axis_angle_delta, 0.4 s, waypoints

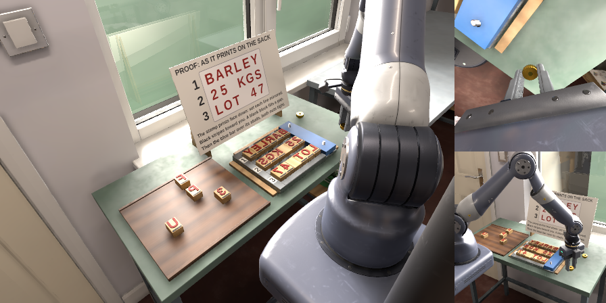R 347 -410 56, 1 -1 -100, 87 -49 1, 27. Base. Camera -56 364 621, 63 -46 -63, -64 -77 -8

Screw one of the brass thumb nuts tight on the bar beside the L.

position: -0.2 7.7 2.7; rotation: 0.00 0.01 1.00 32.0; gripper: 1.5
base: 0.0 0.0 0.0
